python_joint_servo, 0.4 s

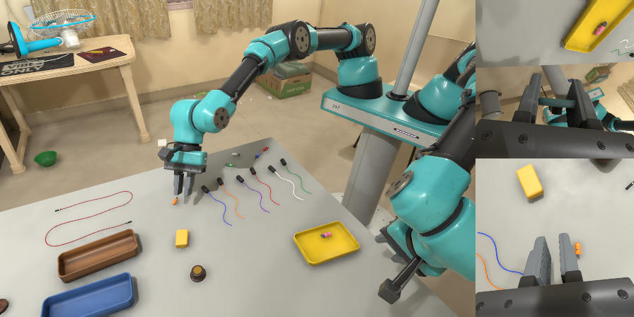R joints -6 75 37 -4 40 -34, 932 -131 61, 46 31 -83, 60 -80 4, 15. L joints 7 65 41 4 96 -10, 744 313 97, -37 -43 -82, -2 -88 47, 33. Camera 1196 366 573, -54 -59 -60, -73 68 -1
right.servo_j([-0.105, 1.309, 0.654, -0.069, 0.704, -0.599])
right.gripper.move(0.015)
left.servo_j([0.117, 1.141, 0.722, 0.075, 1.672, -0.171])
left.gripper.move(0.033)

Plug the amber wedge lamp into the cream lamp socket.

right.servo_j([-0.069, 1.378, 0.560, -0.106, 0.664, -0.430])
left.servo_j([0.117, 1.141, 0.720, 0.075, 1.674, -0.170])
left.gripper.move(0.000)
